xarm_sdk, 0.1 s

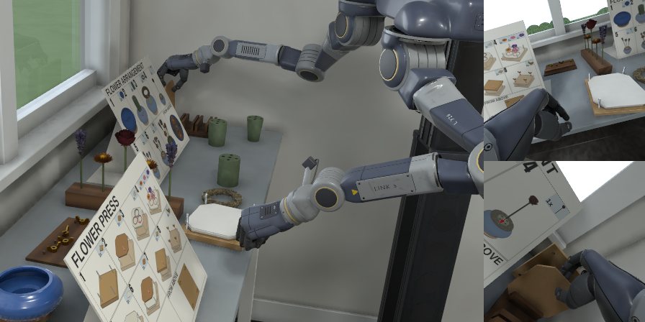R 563 -671 148, 28 -31 -91, 94 -12 33, 22, tips 15 28 124, 24 65 125, 6 65 125, -10 40 66, -21 39 60. L 360 233 73, 4 -40 -92, -100 6 -7, 0, tips 14 -38 125, 16 -55 126, 6 -43 74, -10 -40 66, -22 -39 60. Base. Camera 534 1426 730, -10 -92 -37, -99 8 9
right.set_servo_cartesian([562.9, -671.1, 148.3, 160.1, 14.8, 77.1])
right.set_gripper_position(198)
right.move_thumb(15.3, 28.1, 124.0)
right.move_index(23.7, 65.5, 125.1)
right.move_middle(6.5, 65.3, 125.1)
right.move_ring(-9.9, 40.0, 65.9)
right.move_little(-21.0, 38.8, 59.8)
left.set_servo_cartesian([359.7, 233.2, 72.6, -175.6, -23.4, -95.3])
left.set_gripper_position(0)
left.move_thumb(14.5, -38.0, 124.8)
left.move_index(16.1, -55.3, 125.7)
left.move_middle(6.1, -43.2, 74.0)
left.move_ring(-10.0, -40.1, 65.9)
left.move_little(-21.7, -39.2, 59.7)
base.move(0.0, 0.0, 0.0)

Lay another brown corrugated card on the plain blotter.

right.set_servo_cartesian([563.0, -670.6, 148.2, 160.1, 14.8, 77.2])
right.set_gripper_position(130)
right.move_thumb(15.3, 32.1, 124.0)
right.move_index(23.7, 61.5, 125.1)
right.move_middle(6.5, 60.3, 125.1)
right.move_ring(-9.9, 40.0, 65.7)
right.move_little(-20.7, 38.8, 59.9)
left.move_thumb(14.6, -37.7, 124.7)
left.move_index(15.4, -55.4, 125.7)
left.move_little(-21.4, -39.2, 59.8)
base.move(-0.1, -0.1, 0.0)
